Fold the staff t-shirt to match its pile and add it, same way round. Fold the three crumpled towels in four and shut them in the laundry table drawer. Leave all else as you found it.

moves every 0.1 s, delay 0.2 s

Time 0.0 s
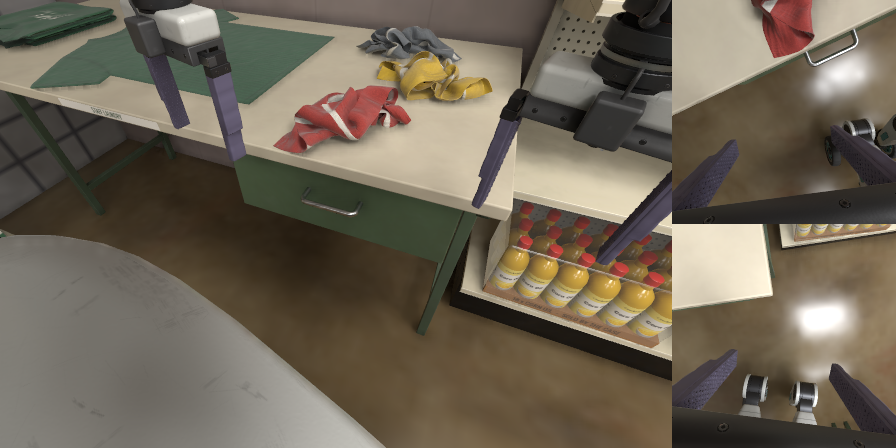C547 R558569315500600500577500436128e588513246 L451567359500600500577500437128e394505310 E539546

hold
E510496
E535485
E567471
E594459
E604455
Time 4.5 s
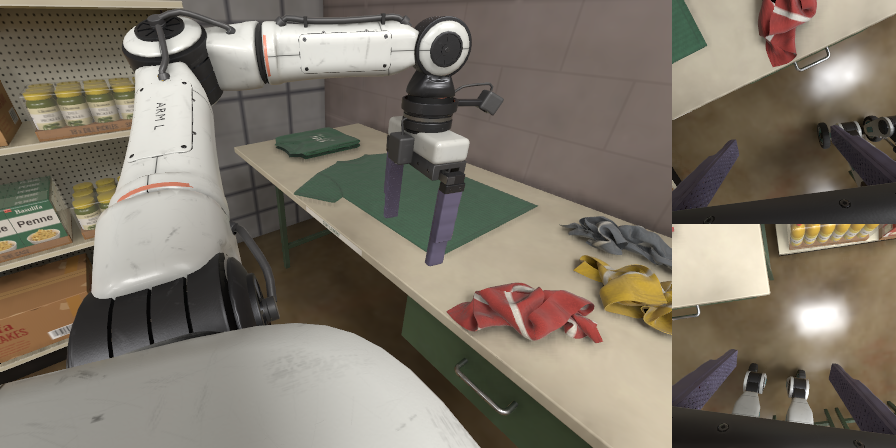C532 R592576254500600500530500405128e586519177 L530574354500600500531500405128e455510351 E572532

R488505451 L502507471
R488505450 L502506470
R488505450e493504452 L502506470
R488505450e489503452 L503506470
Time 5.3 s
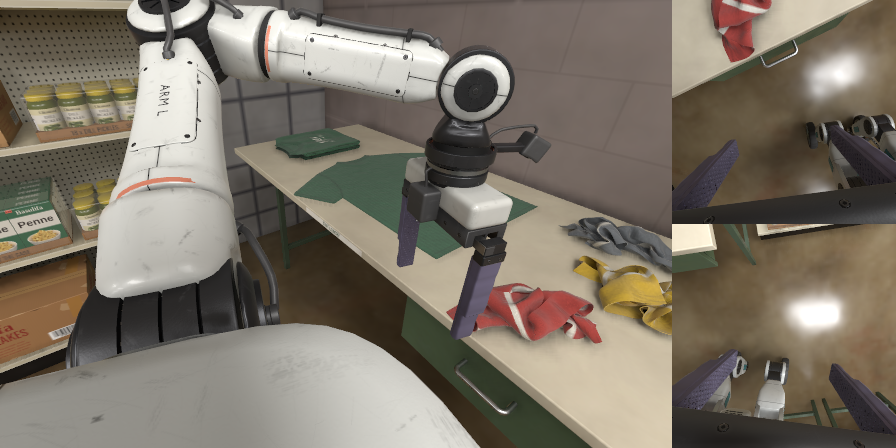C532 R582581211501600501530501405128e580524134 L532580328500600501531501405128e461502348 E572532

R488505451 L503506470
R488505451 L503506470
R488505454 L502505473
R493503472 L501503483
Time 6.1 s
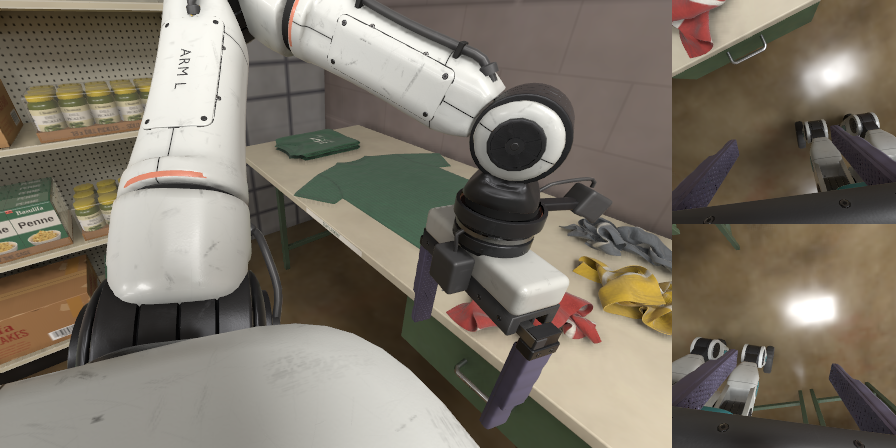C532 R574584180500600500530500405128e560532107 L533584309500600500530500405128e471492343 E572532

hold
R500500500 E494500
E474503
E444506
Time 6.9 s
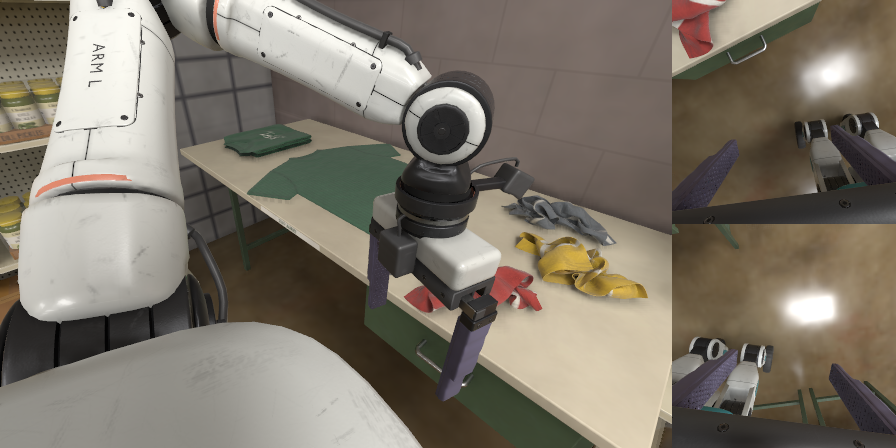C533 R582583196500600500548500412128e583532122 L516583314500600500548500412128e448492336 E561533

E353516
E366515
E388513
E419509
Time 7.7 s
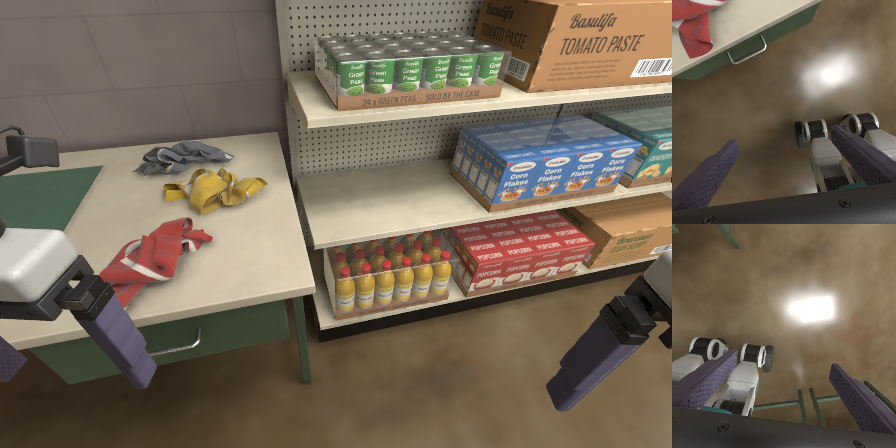C540 R568581284500600500600500498128e632529248 L432581287500600500600500497128e379490240 E501540

hold
hold
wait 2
B501500504
B501500510
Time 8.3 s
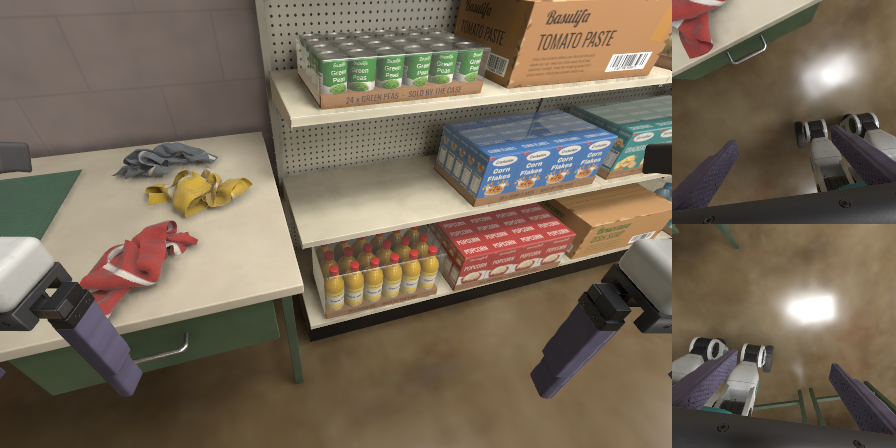C540 R567581285500600500600500499128e631529250 L432581286500600500600500499128e379489238 E500540

B502500516
B504500522
B505500529
R499500501 B505500535
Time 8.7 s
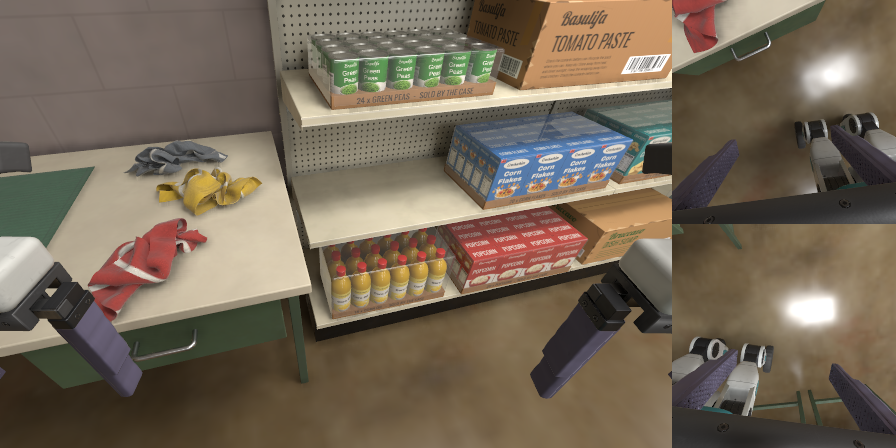C540 R567581285500600500600500499128e632529248 L432581286500600500600500499128e379489239 E500540

B506500540
L499500499 B507500546
B508501551
B509501556
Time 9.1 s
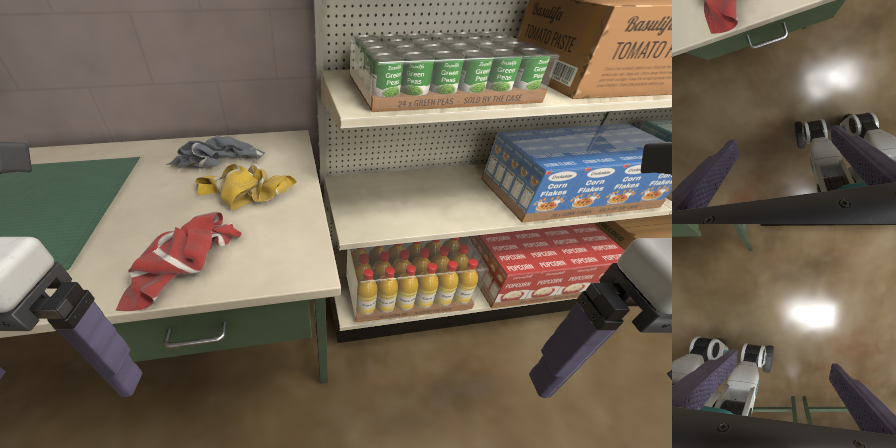C540 R566581285500600500600500499128e631529250 L431581286500600500600500499128e379490238 E500540

B509501560
B510500565
B511500569
B511501572
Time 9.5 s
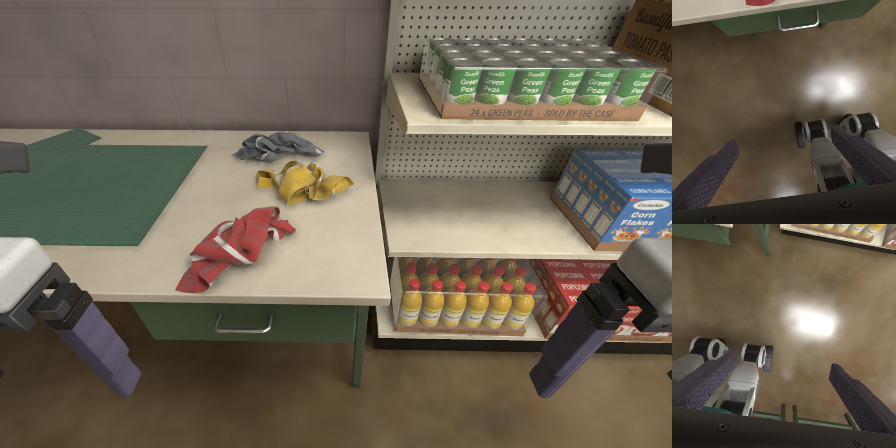C540 R567581285500600500600500499128e631529250 L431581286500600500600500499128e379490238 E500540

B511501575
B512501578
L500500499 B512501580
R500500501 B512501581
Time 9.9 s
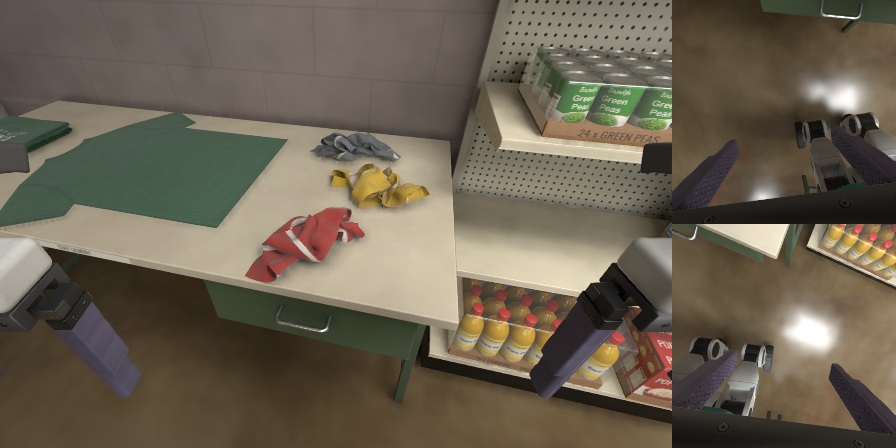C540 R567581285500600500600500499128e631529250 L431581286500600500600500499128e379490238 E500540

B513501583
B513501584
B513501583
B513501583
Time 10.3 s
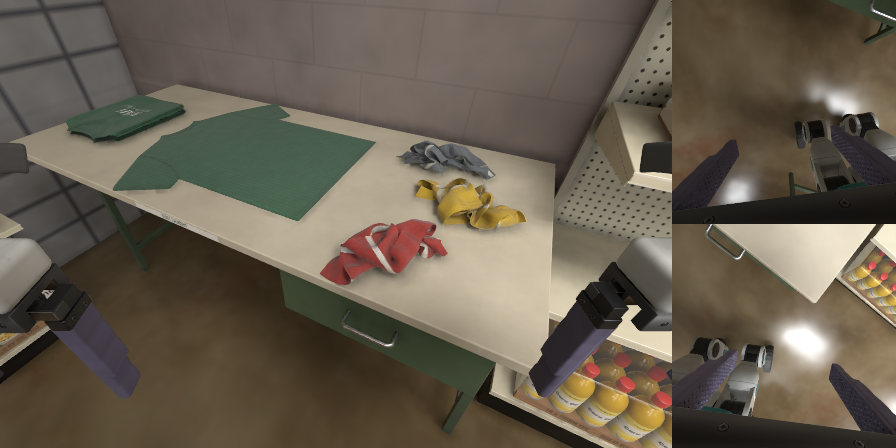C540 R566581285500600500600500499128e632529245 L431581286500600500600500499128e380490241 E500540

B513501582
B512501581
B512501579
B512501577
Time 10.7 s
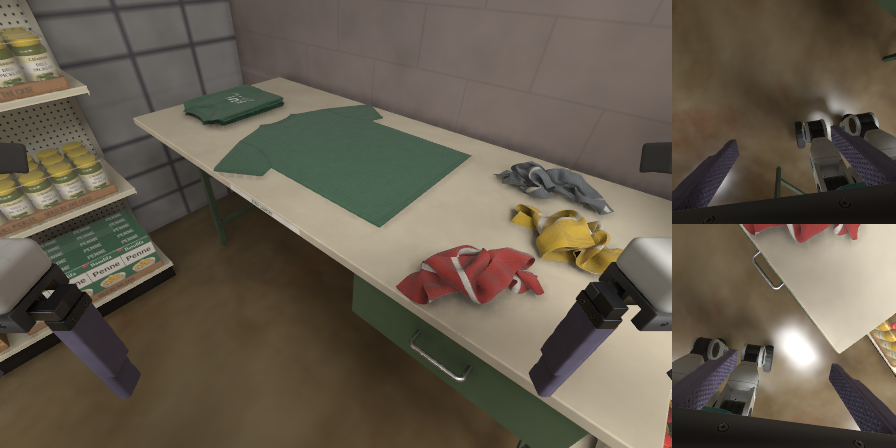C540 R566581285500600500600500499128e631529250 L431581286500600500600500499128e379490237 E500540

B511501574
B510501571
B510500568
B510500564
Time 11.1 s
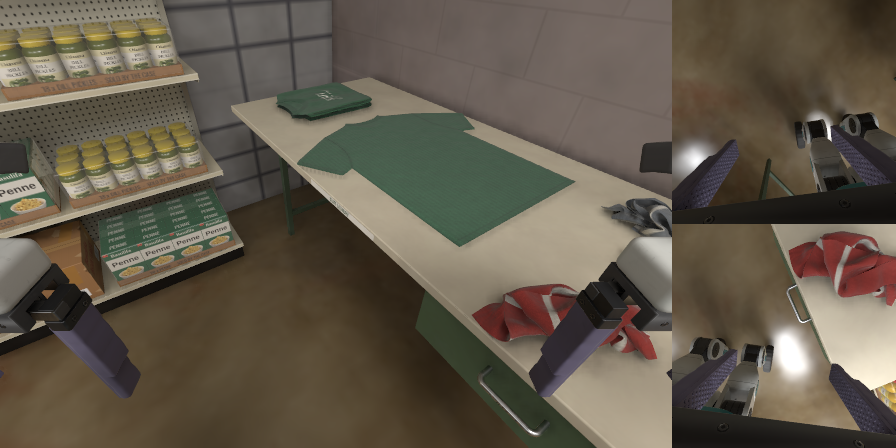C540 R566581285500600500600500499128e631529250 L431581286500600500600500499128e379490237 E500540

B509500559
B508501554
L500500500 B508501549
R500500499 B507500544
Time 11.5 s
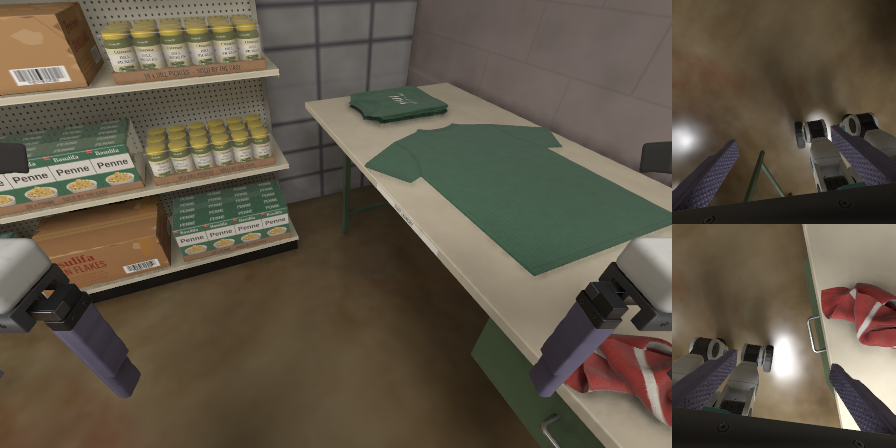C540 R566581285500600500600500499128e631529250 L431581286500600500600500499128e379490237 E500540

B506500538
B505500532
B504500526
B503500520
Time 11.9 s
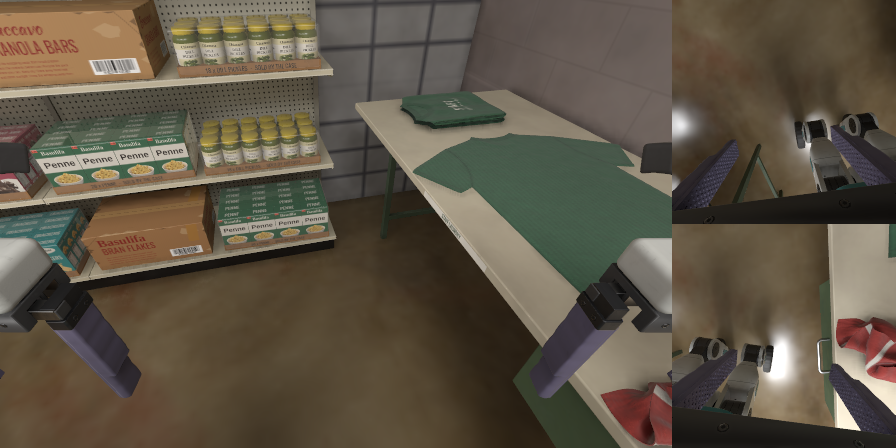C540 R567581285500600500600500499128e631529250 L431581286500600500600500499128e379490238 E500540

R501500500 B502500514
L501500501 B501500508
B502500503
B505500500
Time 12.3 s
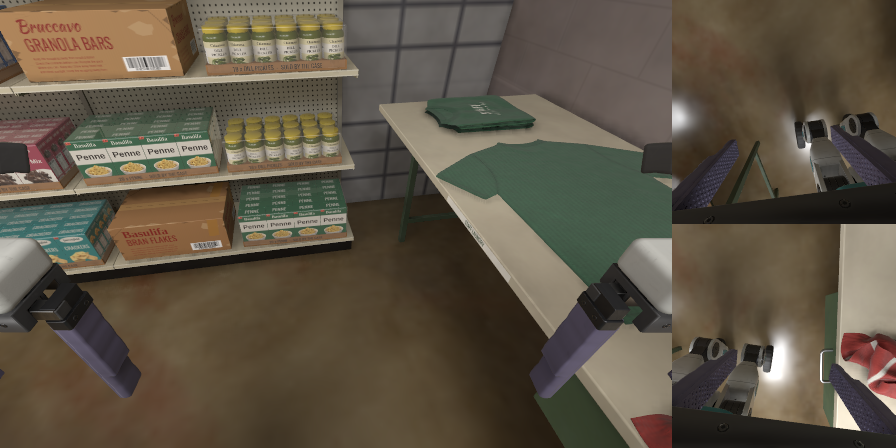C540 R567581285500600500600500499128e631529250 L431581286500600500600500499128e379490238 E500540

R500500500 B511500499
B518500499
B525500500
B531500500
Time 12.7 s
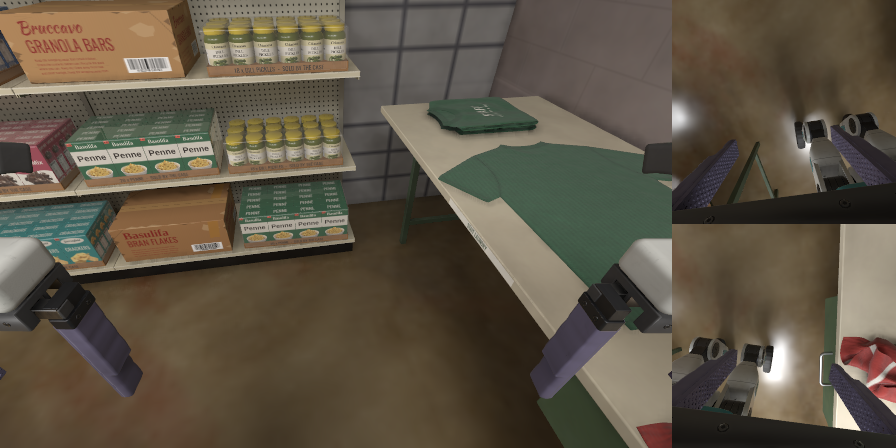C540 R567581285500600500600500499128e631529249 L432581286500600500600500499128e379490237 E500540

L500500500 B536500500
B541500500
B546500500
B551500500
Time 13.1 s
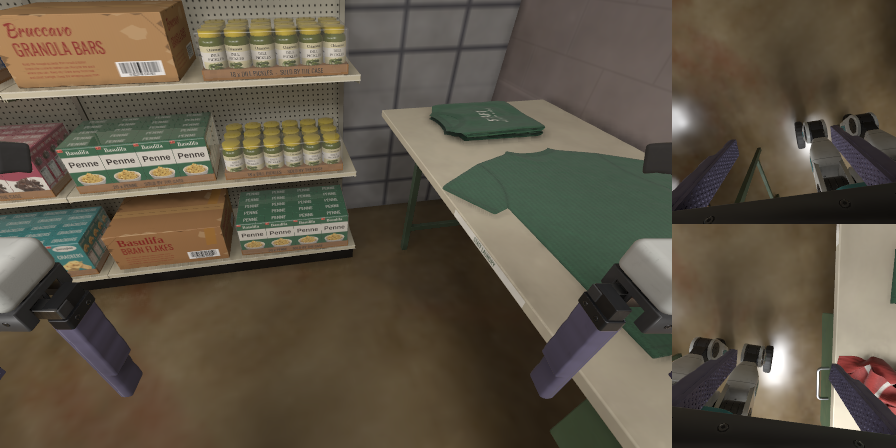C540 R567581285500600500600500499128e631529250 L432581286500600500600500499128e379489238 E500540

B555500500
B559500500
B563500499
B566500499
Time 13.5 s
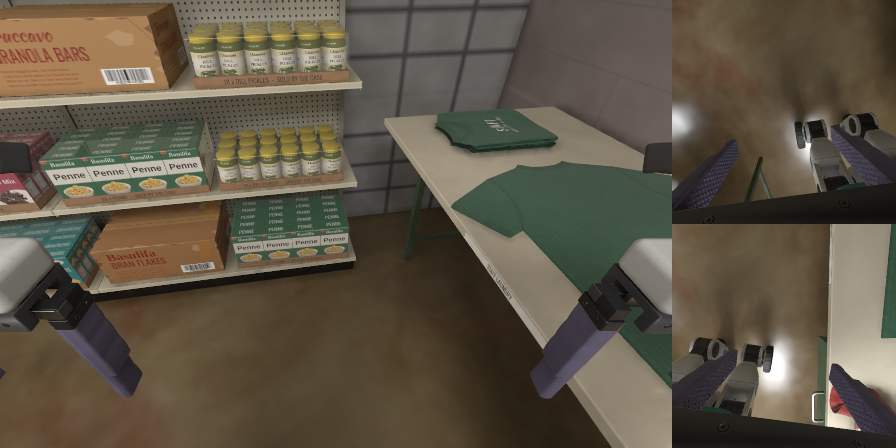C540 R567581285500600500600500499128e631529250 L432581286500600500600500499128e379489238 E500540

B568500500
B569500500
B571500499
B572500499
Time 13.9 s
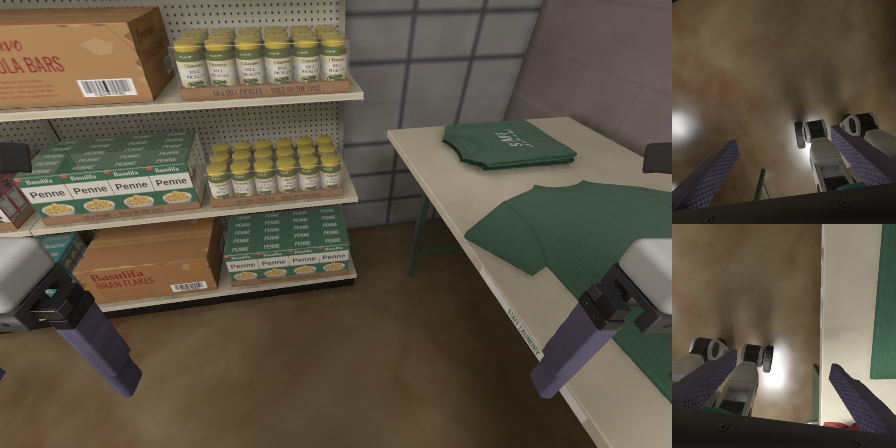C540 R567581285500600500600500499128e631529250 L432581286500600500600500499128e379489238 E500540

B572500500
B571500500
B570500500
B568500499
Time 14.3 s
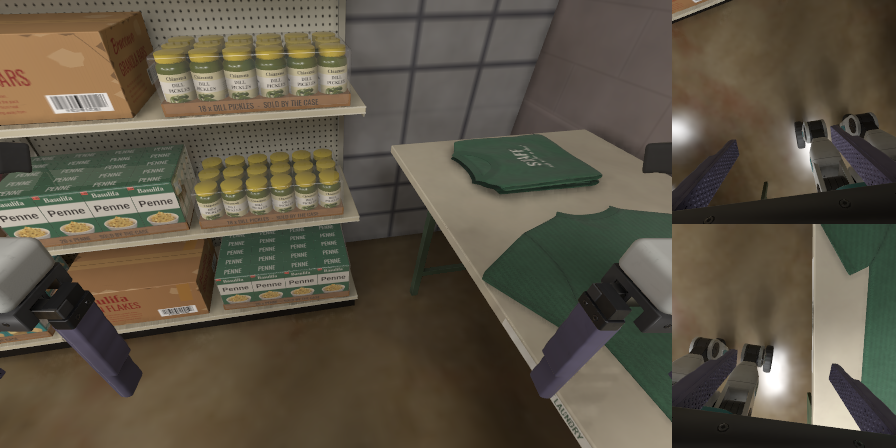C540 R567581285500600500600500499128e631529250 L432581286500600500600500499128e379489238 E500540

B566500499
B564500500
B561500500
B557500500
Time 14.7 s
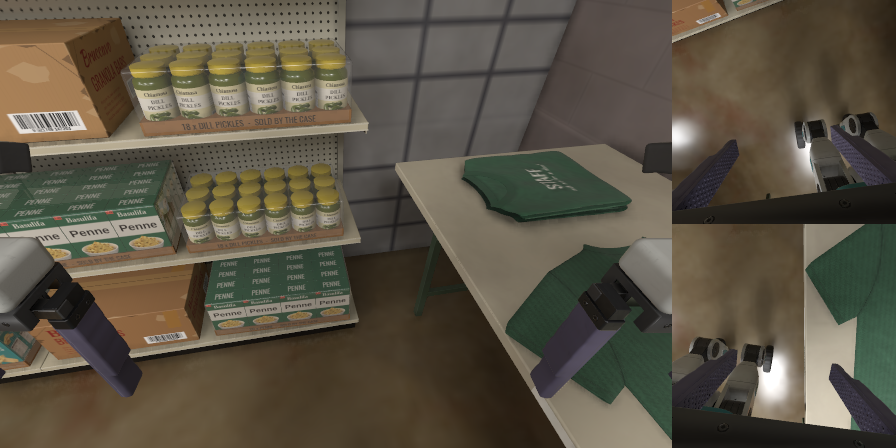C540 R567581285500600500600500499128e631529246 L432581286500600500600500499128e379489234 E500540

B553500500
B548500500
B543500499
B538500499
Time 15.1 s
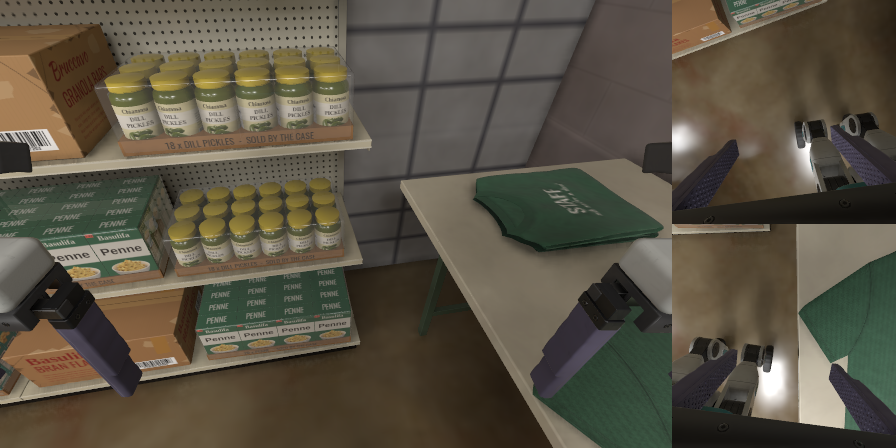C540 R567581285500600500600500499128e631529250 L432581286500600500600500499128e379489238 E500540

B533500500
B527500500
B521500500
B514500500
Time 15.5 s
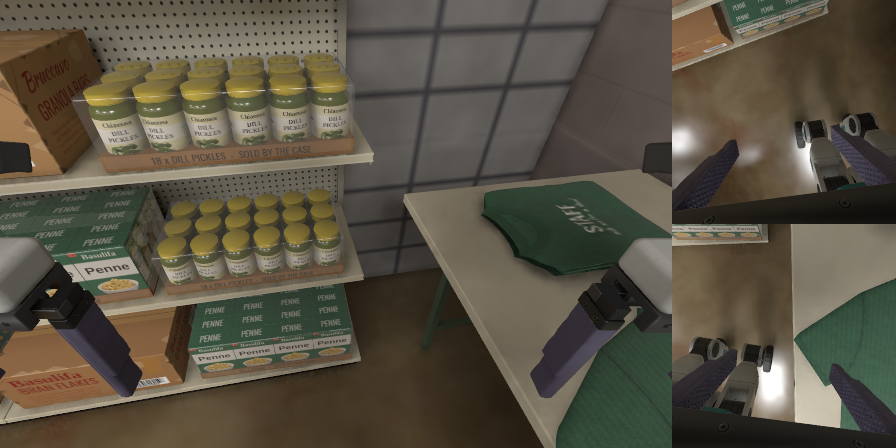C540 R567581285500600500600500499128e631529250 L432581286500600500600500499128e379489238 E500540

B508500500
B503500498
B501500490
B503500478
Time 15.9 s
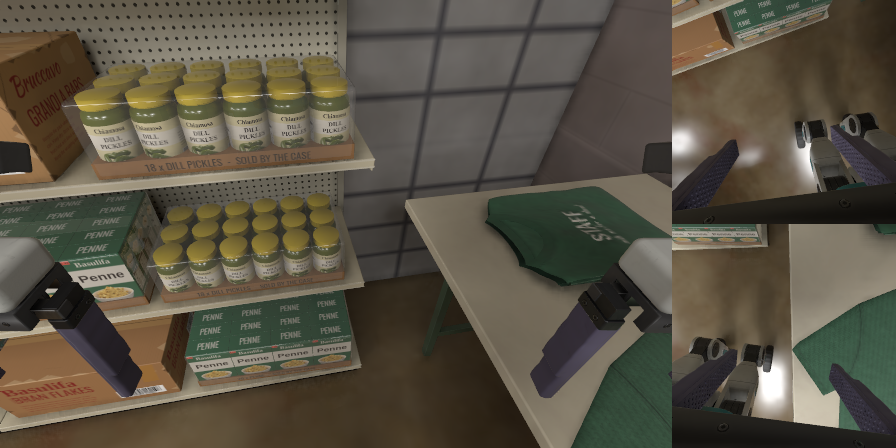C540 R567581285500600500600500499128e631529250 L432581286500600500600500499128e379489238 E500540

R501500500 B506500465
L501500502 B509499453
B510499443
R501500499 B511499436
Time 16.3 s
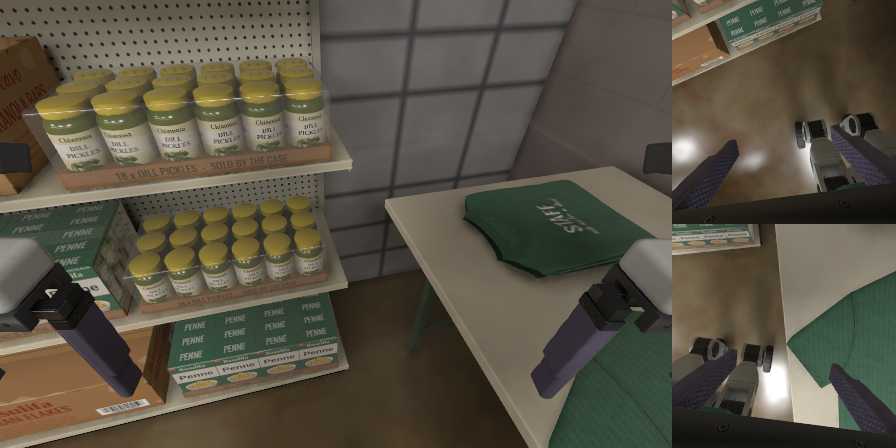C540 R567581285500600500600500499128e632529250 L432581286500600500600500499128e379489238 E500540

B512500430
B513500427
B513499426
B512499427
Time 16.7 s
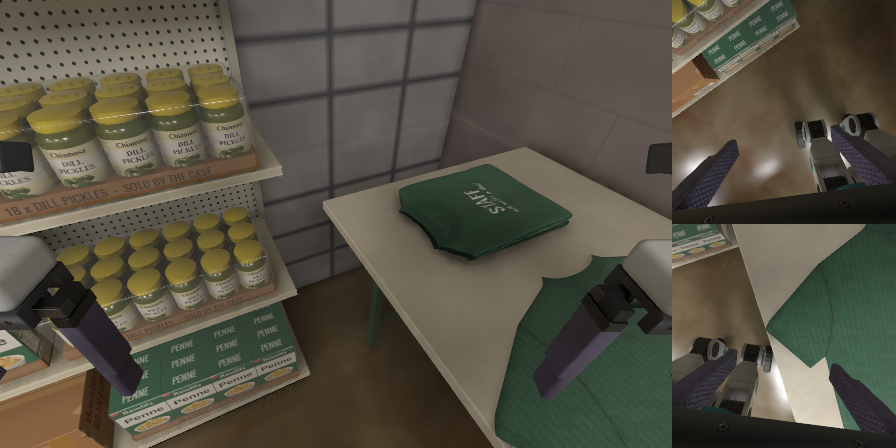C540 R567580284500600500600500499128e632529249 L432581286500600500600500499128e379489238 E500540

L501500500 B511499431
B511499438
B510499446
B507500456
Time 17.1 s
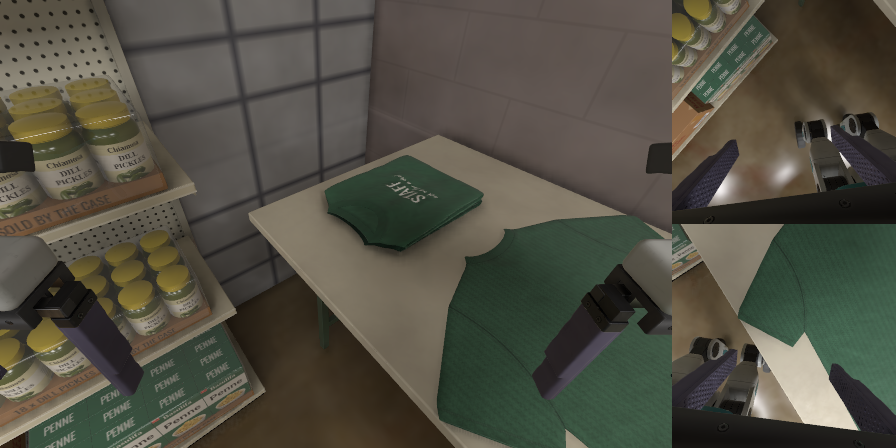C540 R567580284500600500600500499128e631529249 L432581287500600500600500499128e379489239 E500540

R500500500 L499500499 B505500468
R499500500 B503500481
B501500492
hold
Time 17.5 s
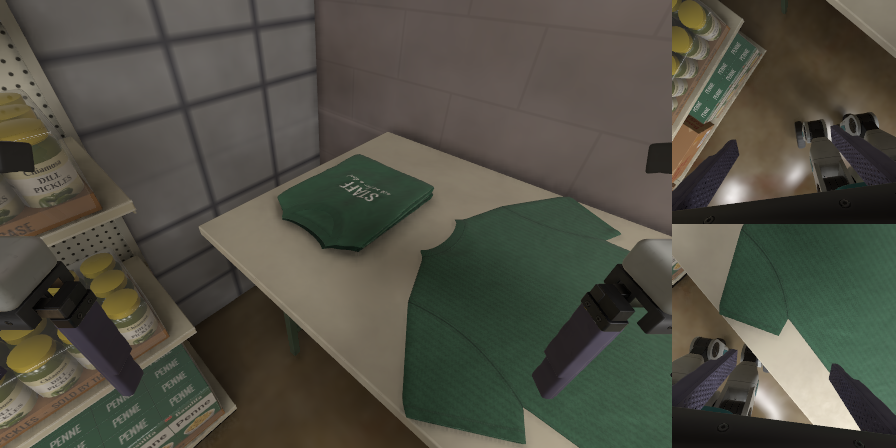C540 R567581285500600500600500499128e631529249 L432581286500600500600500499128e379489238 E500540

hold
B500500499
B499500492
B497500482
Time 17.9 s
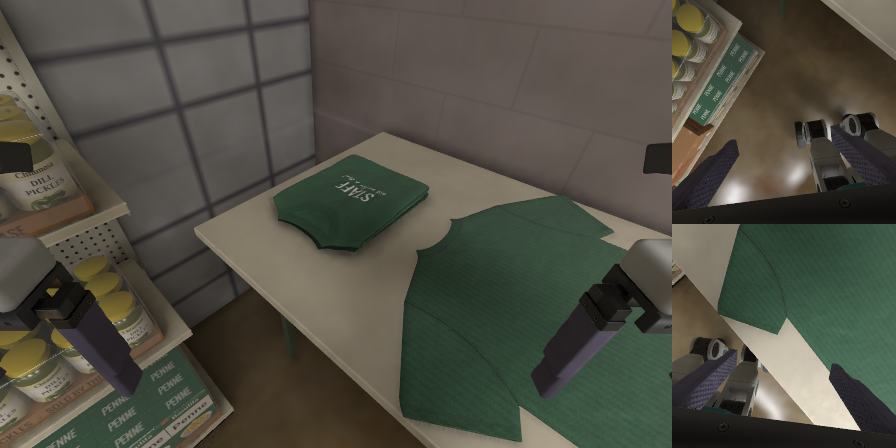C540 R567581285500600500600500499128e631529250 L432581286500600500600500499128e379489238 E500540

B495500471
B493500460
L501500500 B491500450
R501500499 B489501442
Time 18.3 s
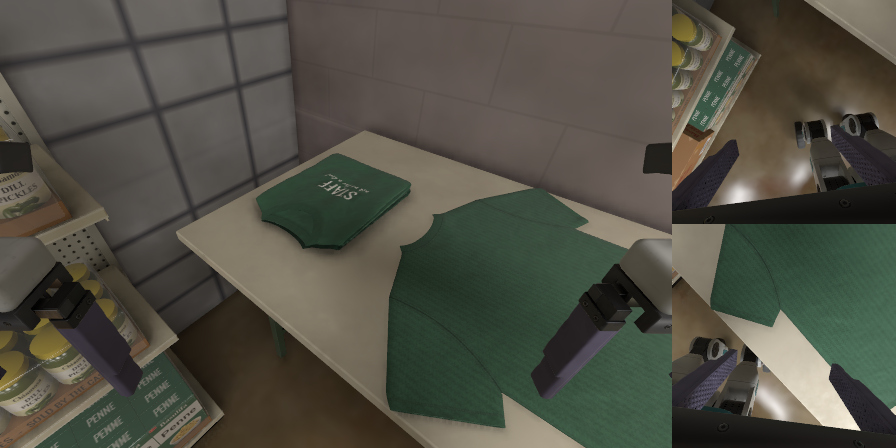C540 R567581285500600500600500499128e631529250 L432581286500600500600500499128e379489238 E500540

B488501435
L500500500 B487501429
L500500501 B487501425
B487501424
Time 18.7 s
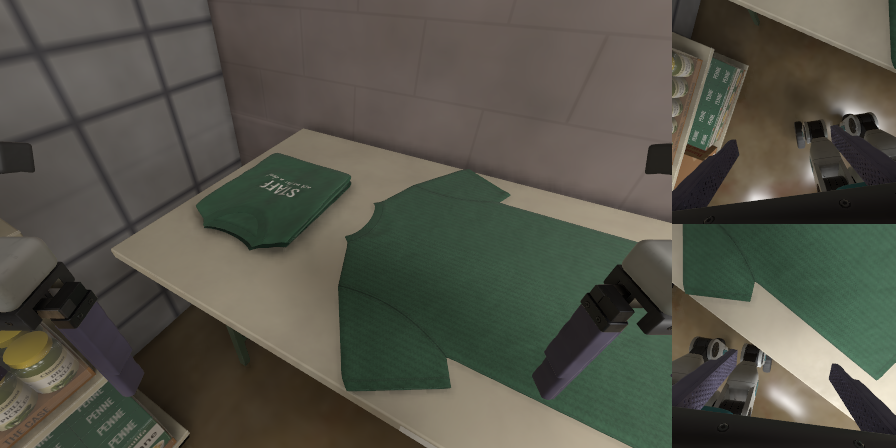C540 R567581284500600500600500499128e632529249 L432581286500600500600500499128e380489238 E500540

B486501424
B486501426
B487501429
B489501434
